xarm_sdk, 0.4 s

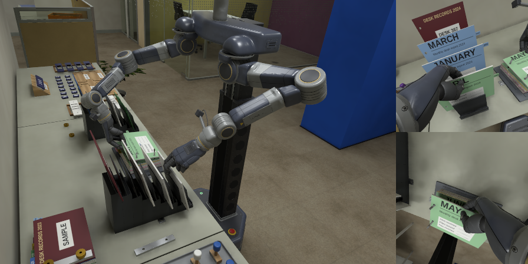R 441 -11 108, -84 39 -38, 40 -3 -92, 0, tips 22 67 108, 21 78 126, 3 74 127, -10 38 58, -21 38 54. L 362 315 168, 3 -37 -93, -100 -4 -2, 9, tips 20 -64 112, 22 -89 125, 4 -87 126, -10 -38 58, -21 -37 55. Base. Camera 742 1070 795, -45 -74 -49, -87 48 6
right.set_servo_cartesian([441.3, -10.9, 108.1, -112.5, -7.8, 68.3])
right.set_gripper_position(0)
right.move_thumb(22.1, 66.6, 108.2)
right.move_index(21.0, 77.5, 126.2)
right.move_middle(2.6, 74.3, 126.8)
right.move_ring(-9.9, 37.6, 58.2)
right.move_little(-21.1, 37.6, 54.5)
left.set_servo_cartesian([361.9, 314.9, 168.0, -179.0, -21.8, -88.0])
left.set_gripper_position(78)
left.move_thumb(20.3, -64.2, 111.7)
left.move_index(21.5, -89.2, 125.4)
left.move_middle(4.0, -86.8, 125.7)
left.move_ring(-10.0, -37.9, 58.1)
left.move_little(-20.9, -37.4, 54.8)
base.move(0.0, 0.0, 0.0)

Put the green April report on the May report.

right.set_servo_cartesian([441.5, -10.9, 108.7, -112.5, -7.8, 68.3])
right.move_thumb(24.7, 80.8, 94.5)
right.move_index(20.7, 61.3, 123.4)
right.move_middle(3.2, 62.5, 122.9)
right.move_ring(-10.3, 37.7, 58.4)
right.move_little(-20.4, 37.8, 54.4)
left.set_servo_cartesian([360.7, 315.0, 157.0, -179.0, -21.7, -87.9])
left.move_thumb(20.4, -64.3, 111.2)
left.move_index(21.5, -88.7, 125.3)
left.move_middle(4.1, -86.8, 125.7)
left.move_ring(-10.2, -37.8, 58.2)
left.move_little(-20.3, -37.5, 54.7)
